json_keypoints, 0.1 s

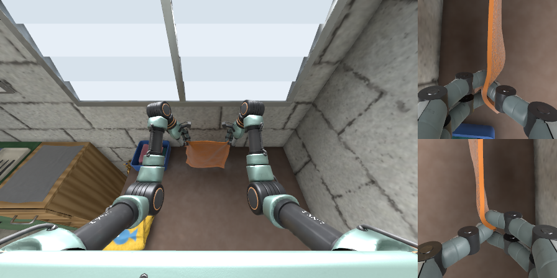R 584 -104 289, 7 27 -96, 100 -1 7, 0, tips 0 -3 141, 12 5 144, -12 5 144. L 583 115 287, 7 -35 -94, -100 -1 -7, 0, tips 0 5 146, 12 -5 147, -12 -4 147. Base. Head 0 50. Camera 133 0 858, 64 0 -77, 0 -100 0
{"right": {"points": [575.8, -136.4, 403.9, 574.1, -103.7, 288.0, 594.0, -103.8, 289.4], "thumb": [0.0, -3.1, 140.8], "index": [11.5, 5.4, 143.9], "middle": [-11.5, 5.2, 144.5]}, "left": {"points": [575.3, 156.5, 399.8, 573.4, 114.9, 286.8, 593.4, 115.1, 288.1], "thumb": [0.0, 5.4, 145.9], "index": [11.5, -5.0, 147.0], "middle": [-11.5, -4.3, 147.3]}, "base": [0.0, 0.0, 0.000], "head": [0.001, 0.874]}

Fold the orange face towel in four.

{"right": {"points": [572.8, -137.3, 388.2, 571.1, -104.6, 272.3, 591.1, -104.8, 273.7], "thumb": [0.0, 16.7, 127.9], "index": [11.5, -12.6, 133.9], "middle": [-11.5, -13.4, 134.1]}, "left": {"points": [571.9, 156.4, 381.8, 570.2, 114.9, 268.7, 590.2, 115.2, 270.1], "thumb": [0.0, -27.2, 123.7], "index": [11.5, 19.7, 132.3], "middle": [-11.5, 22.7, 131.7]}, "head": [0.001, 0.872]}
